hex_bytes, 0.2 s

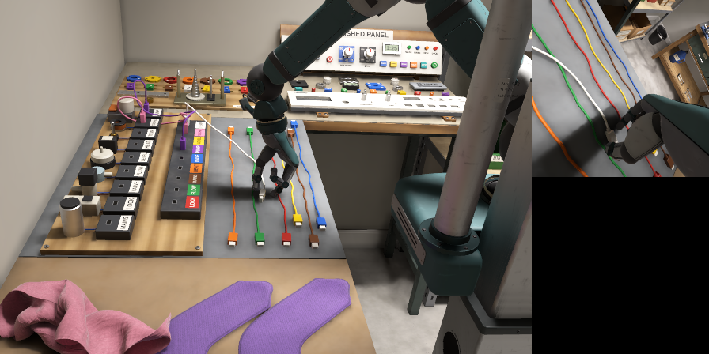R 35 584 981, -39 88 -28, 87 45 19, 15, tips 15 26 125, 15 70 126, 7 42 73. Base. Camera 608, 3 49 87, 100 -6 0

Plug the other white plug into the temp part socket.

7F27D67B5800800800D22800800800800800800800800800800800800
